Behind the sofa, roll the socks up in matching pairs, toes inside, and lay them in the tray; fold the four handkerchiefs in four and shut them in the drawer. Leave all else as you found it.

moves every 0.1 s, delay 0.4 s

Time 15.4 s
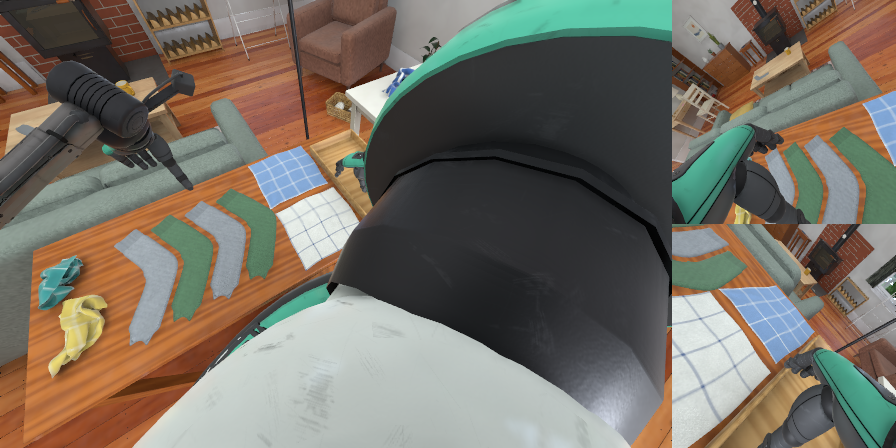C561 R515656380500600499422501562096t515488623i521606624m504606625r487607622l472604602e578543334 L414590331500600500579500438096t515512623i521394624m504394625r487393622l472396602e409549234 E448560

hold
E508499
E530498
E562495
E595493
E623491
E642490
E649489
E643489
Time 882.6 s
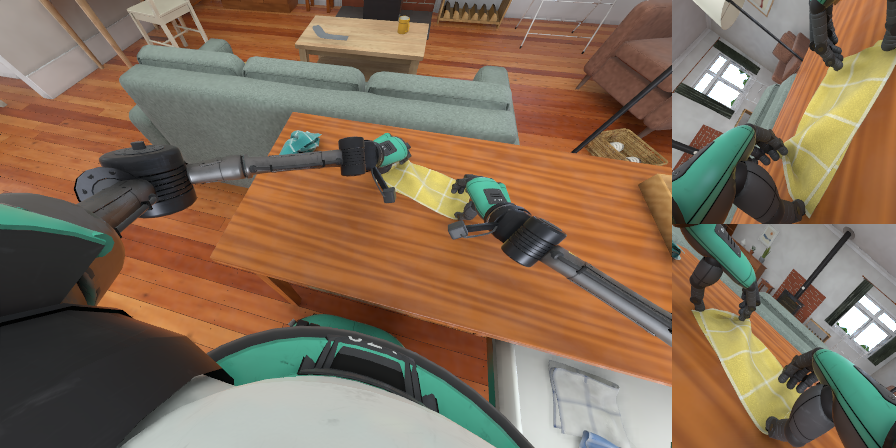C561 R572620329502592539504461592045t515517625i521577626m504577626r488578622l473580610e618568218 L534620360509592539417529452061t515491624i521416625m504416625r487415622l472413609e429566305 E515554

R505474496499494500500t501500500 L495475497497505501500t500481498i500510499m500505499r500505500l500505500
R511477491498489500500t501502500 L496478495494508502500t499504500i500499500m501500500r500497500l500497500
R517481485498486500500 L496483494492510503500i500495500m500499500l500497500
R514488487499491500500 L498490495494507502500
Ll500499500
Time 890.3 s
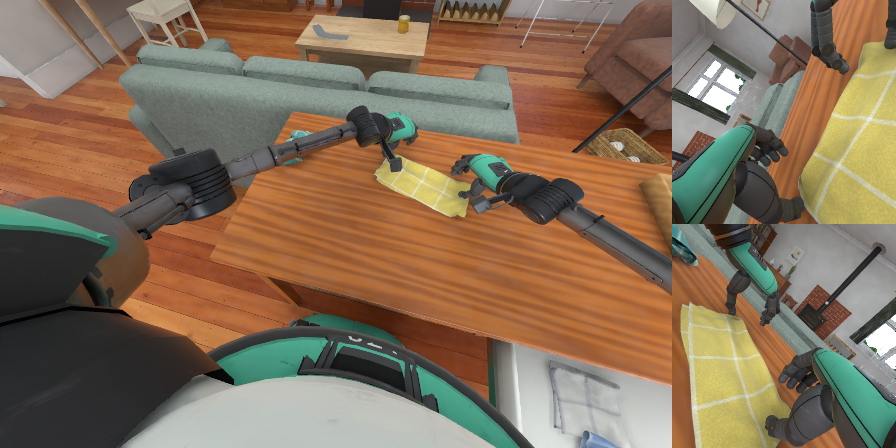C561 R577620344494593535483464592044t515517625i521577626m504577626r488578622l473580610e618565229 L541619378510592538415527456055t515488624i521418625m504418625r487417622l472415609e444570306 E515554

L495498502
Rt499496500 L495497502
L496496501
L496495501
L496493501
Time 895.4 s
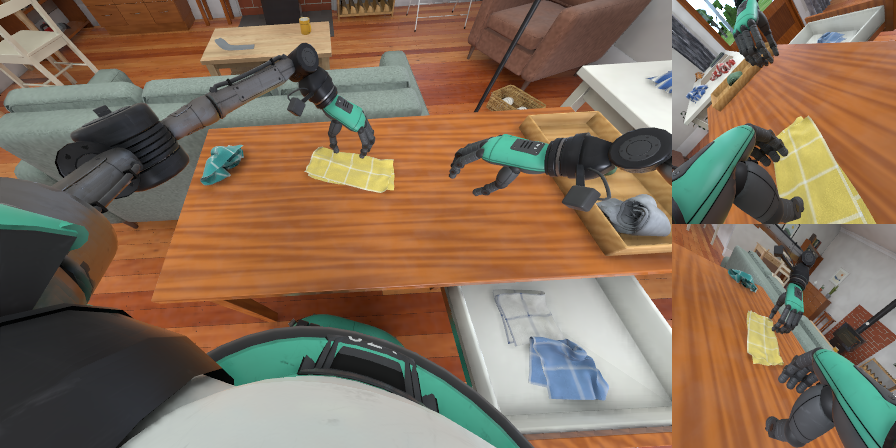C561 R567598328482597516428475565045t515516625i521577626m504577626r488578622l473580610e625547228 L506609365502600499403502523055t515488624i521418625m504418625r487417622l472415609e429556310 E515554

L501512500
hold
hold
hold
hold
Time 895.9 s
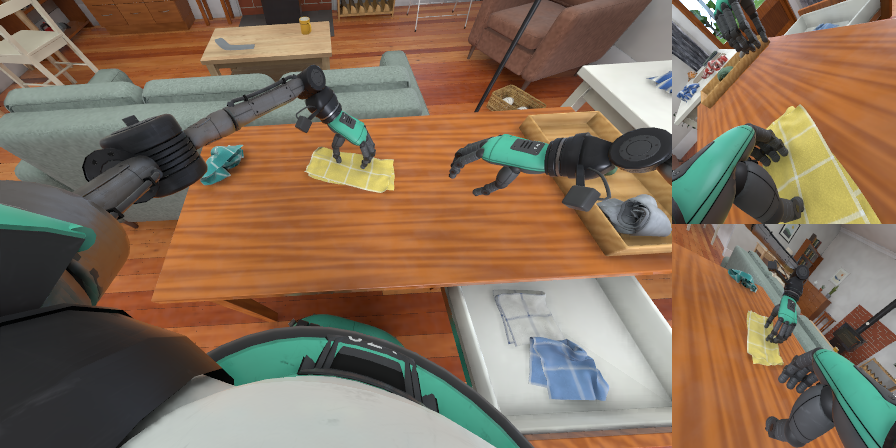C561 R567599328482597516428475565045t515516625i521577626m504577626r488578622l473580610e625547228 L507621366500600500403500525055t515488624i521418625m504418625r487417622l472415609e435559310 E515554

hold
L500501499
L500503499
L500504500
L500504500
L500504500
L500504500
hold
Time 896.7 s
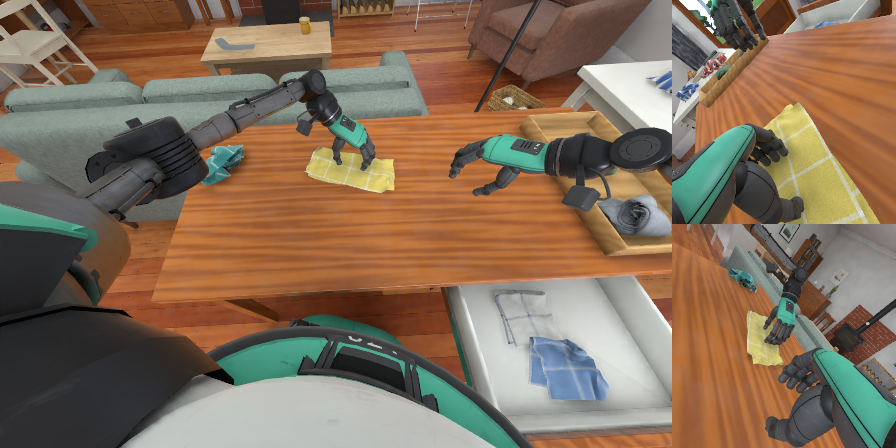C561 R567599328482597516428475565045t515516625i521577626m504577626r488578622l473580610e625547228 L507622366500600500403500525055t515488624i521418625m504418625r487417622l472415609e435560310 E515554

Lm500499501
Lt501500501
hold
Lt500497500i500503500m500502500r500503500l500503500
L499504500t500495500i500505500m500505500r500505500l500506500
Lt500496500r500505500
Lt500495500i500505500m500505500r500505500l500506500
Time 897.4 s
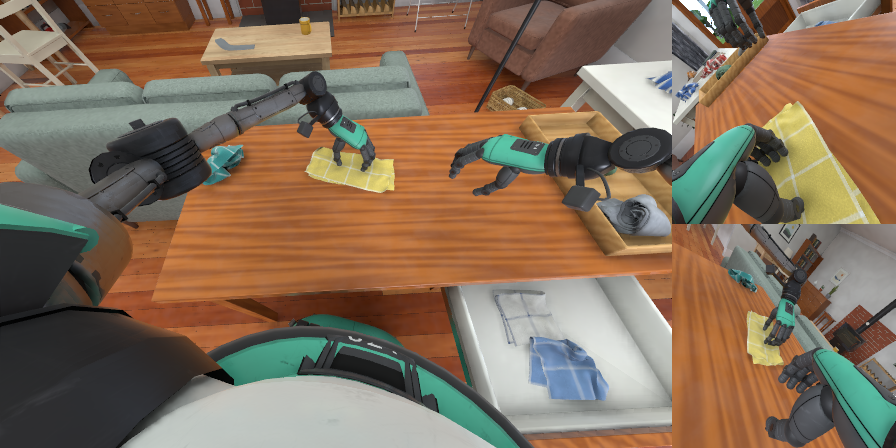C561 R567599328482597516428475565045t515516625i521577626m504577626r488578622l473580610e625547228 L508623366500600501403500525056t515489624i521418625m504418625r487417622l472415609e436561310 E515554

L499505499i500505500m500505500r500505500l500506500
Lt500495500m500505500r500505500l500506500
Li500505500m500505500r500505500l500506500
Lt500495500i500504500m500505500r500505500l500505500
Lt500494500i500504500m500505500r500506500l500505500
Li500504500m500504500r500506500l500505500
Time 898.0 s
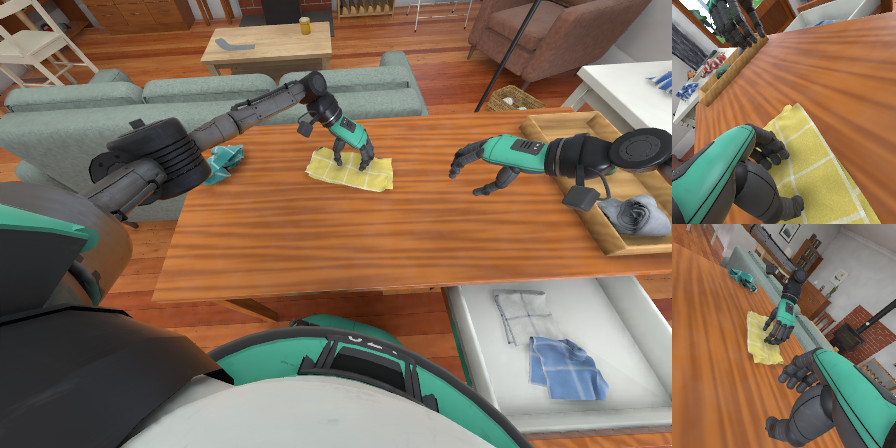C561 R567598328482597516428475565045t515516625i521577626m504577626r488578622l473580610e625547228 L507623366500600501403500525048t515487625i521424625m504424625r487424622l472424609e436561310 E515554

Lt501493500i500504500m500505500r500506500l500505500
Li500504500m500505500r500506500l500505500
L500504500t501493499i500504500m500505500r500506500l500505500
Lt500492499i500504500m500505500r500506500l500505500
Lt500493500i500504500m500505500r500506500l501505500
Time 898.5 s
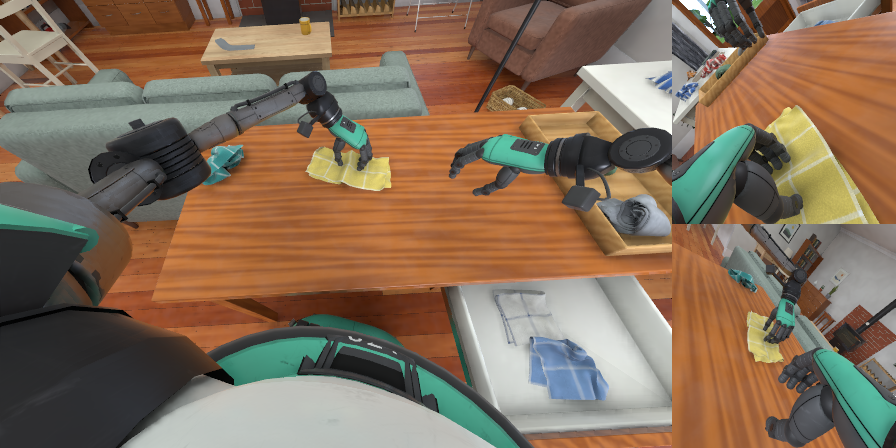C561 R567598328482597516428475565045t515516625i521577626m504577626r488578622l473580610e625547228 L507623366500600501403500525039t514485625i521429625m504431625r487432622l472432609e436561310 E515554

L499505500t500494500i500504500m500505500r500506500l501505500
Lt500495500i500504500m500505500r500506500l500505500
L499505499t500494500i500504500m500505500r500506500l500505500
Lt500494500i500504500m500505500r500506500l500505500
Lt500493500i500504500m500505500r500506500l500505500
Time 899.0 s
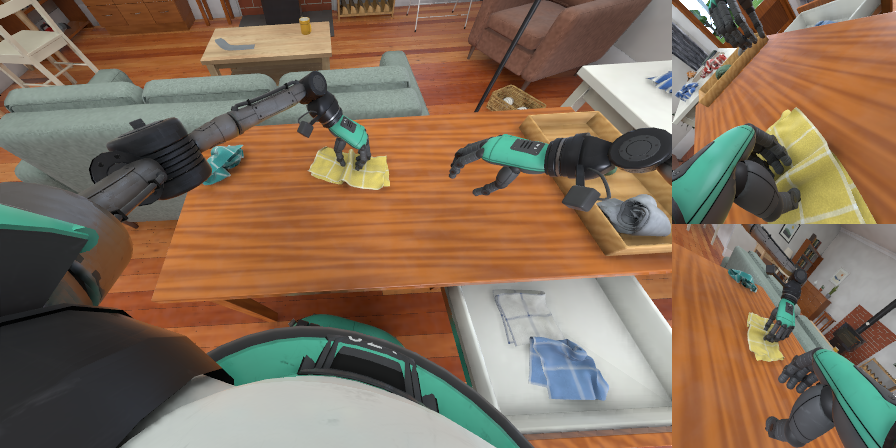C561 R567599328482597516428475565045t515516625i521577626m504577626r488578622l473580610e625547228 L508623366500600501403500525026t515477624i521435625m504439625r487441622l472440609e436561310 E515554

Lt500493500i500504500m500505500l500505500
Lt500493500i500504500m500505500
Lt501492500i500505500m500505500
Lt501492500i500505500m500505500
Lt501497499i500505500
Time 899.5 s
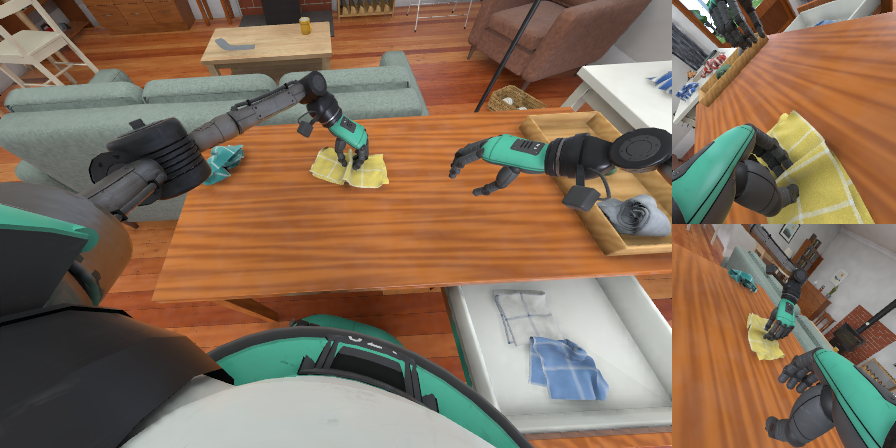C561 R567598328482597516428475565045t515516625i521577626m504577626r488578622l473580610e625547228 L507623366500600501403500525014t515472625i521441625m504446625r487451622l472448609e436561310 E515554

L500505499i500505500
Li500505499
L499504500t501490498i500502499m500502499
Lt502480495i500506497m501504498
L499505500t503470489i499511494m501507496
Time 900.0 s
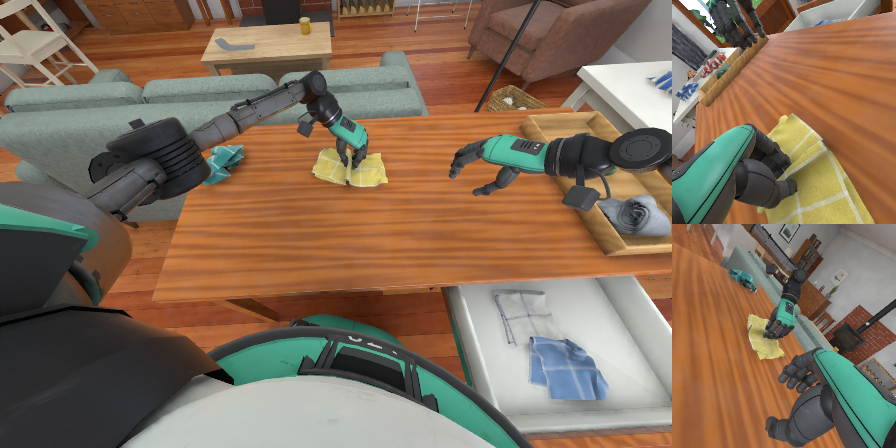C561 R567598328482597516428475565045t515516625i521577626m504577626r488578622l473580610e625547228 L507623366500600501403500525002t514467626i521447626m504452626r487453622l472451609e436560310 E515554

Lt504469487i499514493m501508495
L499505499i498514494
hold
hold
Lm502508496
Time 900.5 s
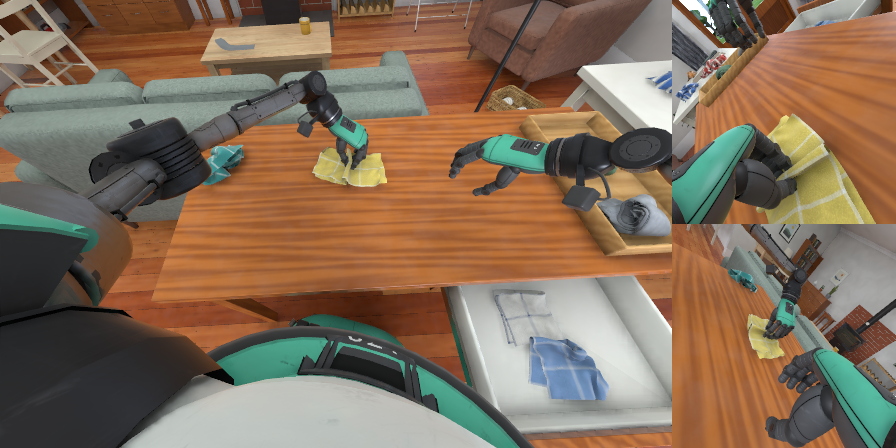C561 R567598328482597516428475565045t515516625i521577626m504577626r488578622l473580610e625547228 L508623366500600501403500525000t515465625i521449625m504452626r487453622l472451609e436561310 E515554

L499505500
hold
hold
hold
hold
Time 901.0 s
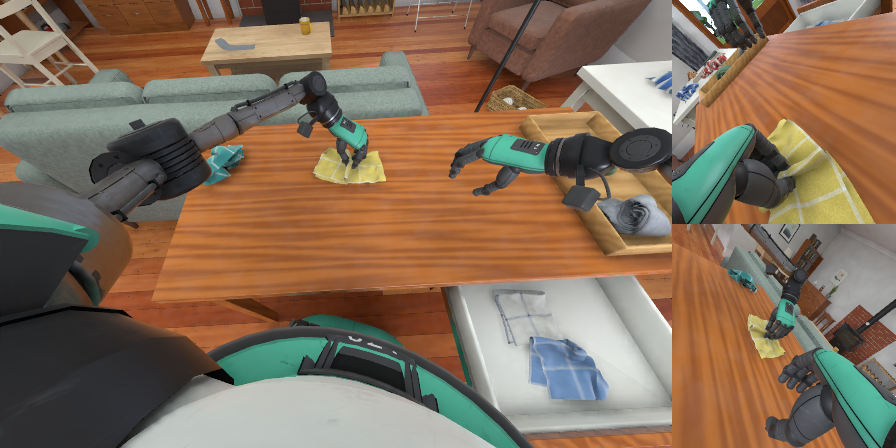C561 R567598328482597516428475565045t515516625i521577626m504577626r488578622l473580610e625547228 L508623366500600501403500525000t514463624i517448625m503453625r487453622l472451609e436561310 E515554

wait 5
L499506499
hold
hold
L499498500t503474489
L499496499499501501500t503476490i503514494m501508496
L499493500t502477491i503513495
L499490499t501478491m500507496
L499487500t499479492m499506497
L500489500499500501500t499480492i498513495
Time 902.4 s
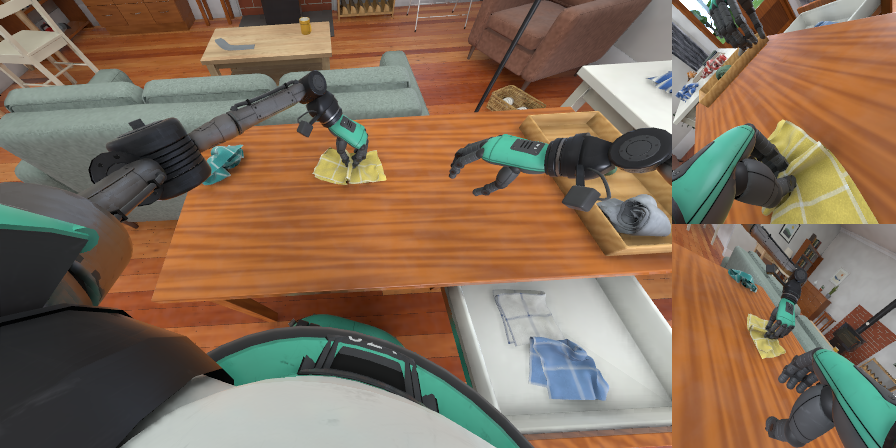C561 R567599328482597516428475565045t515516625i521577626m504577626r488578622l473580610e625547228 L507622366500600500403500526000t516462624i517448625m504452625r487453622l472451609e436561310 E515554

L500493500
hold
hold
hold
R508498491499500499500 L500492499
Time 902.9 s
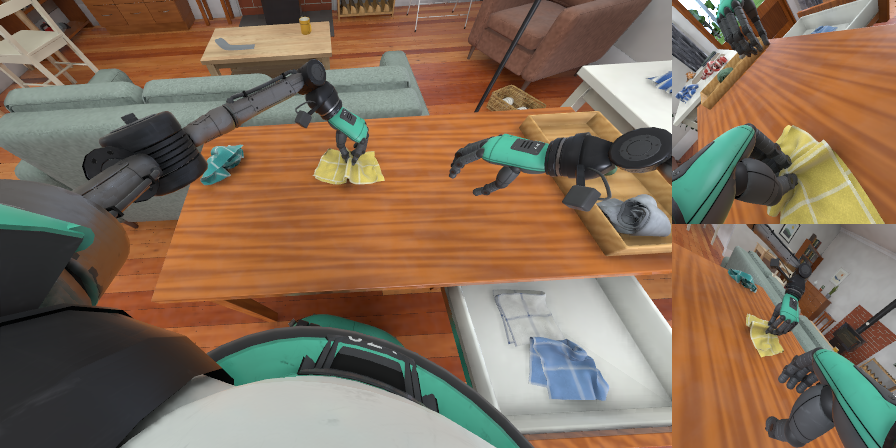C561 R567598328482597516428475565045t515516625i521577626m504577626r488578622l473580610e625547228 L507617366499600499403499526000t519461624i522447626m504455624r487453622l472451609e435559310 E515554

R516496482498500498500 L501484499501500499500
R520494477497500497500 L501480499
R520494477497500497500 L500481499
R520495478497500497500 L499482499500499500500
R519495479497500497500 L499484499
R520495479497500497500 L500485498
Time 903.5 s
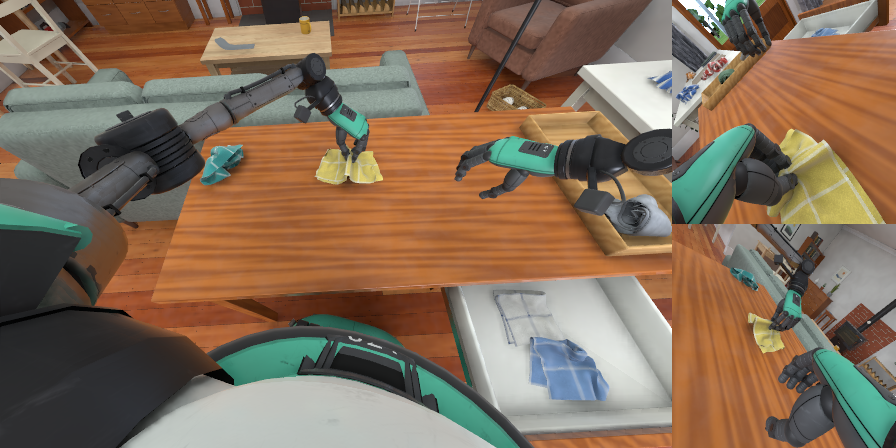C561 R569598325483597515428477565045t515516625i521577626m504577626r488578622l473580610e626545224 L507615365499600499403499526000t518461624i521447626m504456624r487453622l472451609e434558310 E515554

R520495478497500498500 L500485498
R520495478497500498500 L500485498
R520495478497500497500 L499486498e494492501
R520495479497500497500 L499487497
R520495479497501497500 L499487496
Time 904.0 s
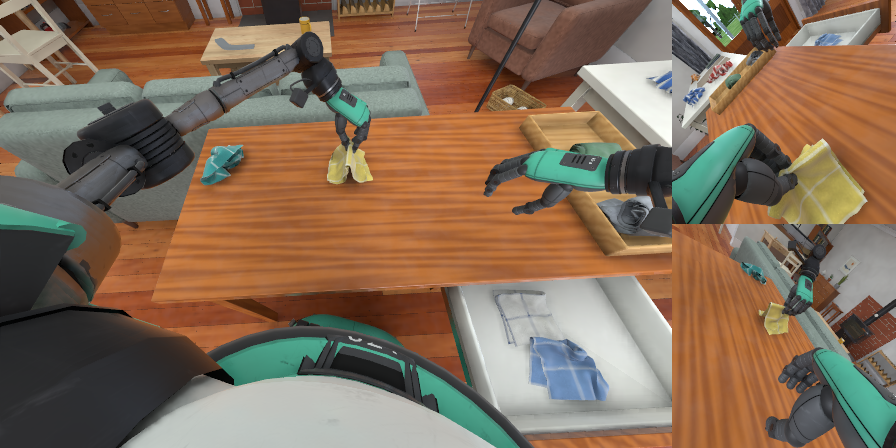C561 R580595313488599511427484566045t515516625i521577626m504577626r488578622l473580610e627538213 L507606365500600500403500525000t518461624i521447626m504456624r487453622l472451609e431555311 E515554

R519495478497501497500 L499487496
R519495478497500497500 L499488495
R520495478497500497500 L498488495
R520495478497500497500 L498488495
R520495479497500498500 L498489494
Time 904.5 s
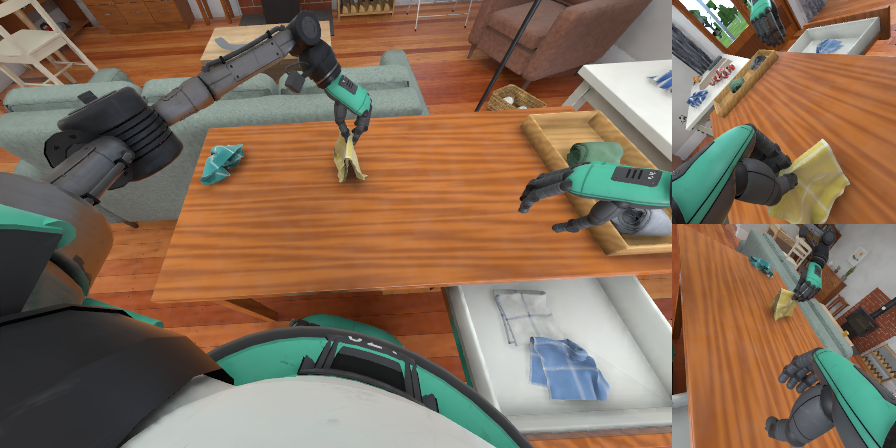C561 R592592301494600506427491567045t515516625i521577626m504577626r488578622l473580610e626531202 L507597364500600500403500525000t518461624i521447626m504456624r487453622l472451609e429551311 E515554

R520495479497500498500 L497489492
R520495478497500497500 L497489491
R518495479498500497500 L497490492
R511497487 L498494495
R504499496499500499500
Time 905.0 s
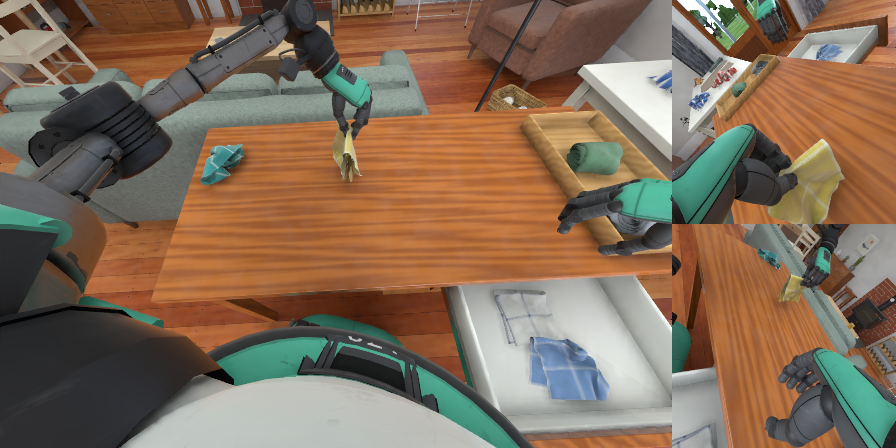C561 R603590289499600501426499568045t515516625i521577626m504577626r488578622l473580610e624524192 L506591361500600500403500525000t518461624i521447626m504456624r487453622l472451609e426550311 E515554

hold
R500500501
hold
hold
hold
